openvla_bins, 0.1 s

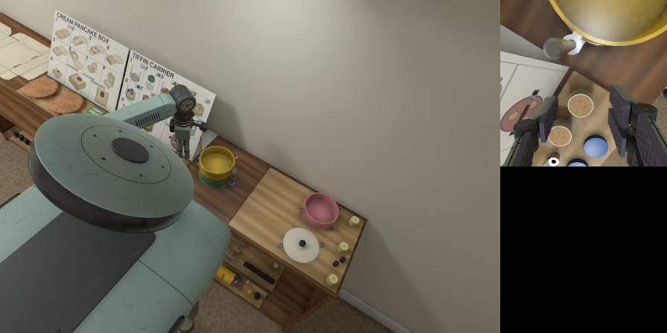R -252 -71 1172, -14 60 79, 2 80 -60, 52. Base. Camera 1037, 15 -59 -79

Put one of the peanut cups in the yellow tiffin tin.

112 125 132 128 129 129 111 128 128 128
